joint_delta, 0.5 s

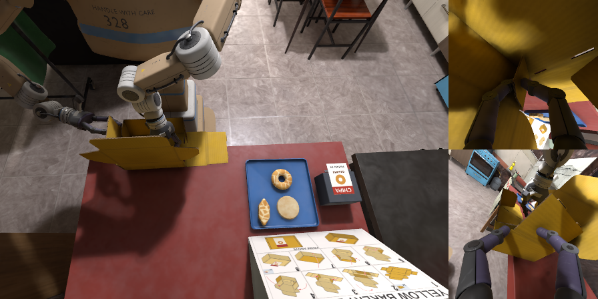R joints 41 60 -94 101 12 35 97, 333 -143 96, 26 96 -10, 76 -14 63, 46, tips 0 -32 146, 0 31 146. L joints 90 -13 -115 79 -80 -22 147, 435 71 52, 44 21 -88, -74 64 -22, 0, tips 0 2 142, 0 -10 147. Torso joints 568. Base. Camera 713 211 800, -37 6 -93, 5 100 5

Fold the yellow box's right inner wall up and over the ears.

R470526498542525464488513t500493500i500509500 L496500498495506502494500t500483490i500537475
